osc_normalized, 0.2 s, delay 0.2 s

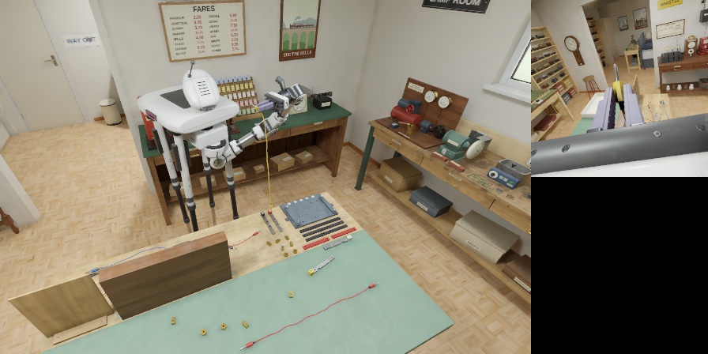R 613 9 769, -7 -100 -6, -100 7 0, 13. Base. Camera 1434 -742 1230, -58 56 -60, 69 72 0

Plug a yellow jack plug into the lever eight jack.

[0.000, 0.000, 0.000, 0.000, 0.000, 0.000, 1.00, -0.019, -0.072, 0.003]
